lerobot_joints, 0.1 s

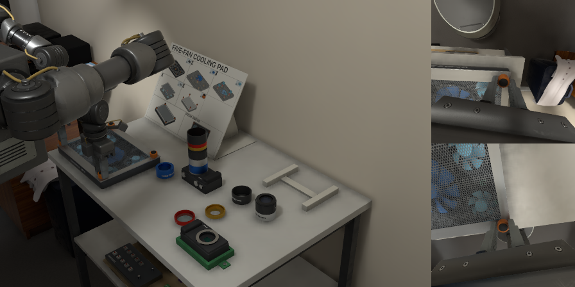R joints 91 -3 -119 108 -62 -8 -154, 385 -17 55, 0 0 -100, -13 -99 0, 24. L joints 88 35 -116 114 -66 -12 146, 437 245 54, 0 0 -100, 36 93 0, 24. Torso joints 777. Base. Camera -430 -1158 929, 66 56 -50, 63 -77 -3
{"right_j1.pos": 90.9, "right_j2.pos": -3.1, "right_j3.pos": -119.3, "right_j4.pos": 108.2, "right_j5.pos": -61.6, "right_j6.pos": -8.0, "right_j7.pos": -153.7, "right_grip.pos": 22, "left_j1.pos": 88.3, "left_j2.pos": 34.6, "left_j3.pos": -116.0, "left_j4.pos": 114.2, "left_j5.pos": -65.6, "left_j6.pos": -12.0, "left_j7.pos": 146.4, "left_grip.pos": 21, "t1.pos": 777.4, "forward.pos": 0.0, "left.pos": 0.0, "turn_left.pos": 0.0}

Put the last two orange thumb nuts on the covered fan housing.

{"right_j1.pos": 89.0, "right_j2.pos": -1.8, "right_j3.pos": -115.7, "right_j4.pos": 108.3, "right_j5.pos": -65.8, "right_j6.pos": -8.8, "right_j7.pos": -121.4, "right_grip.pos": 0, "left_j1.pos": 90.6, "left_j2.pos": 33.6, "left_j3.pos": -119.1, "left_j4.pos": 115.0, "left_j5.pos": -63.5, "left_j6.pos": -11.2, "left_j7.pos": 115.7, "left_grip.pos": 0, "t1.pos": 773.0, "forward.pos": 0.0, "left.pos": 0.0, "turn_left.pos": 0.0}
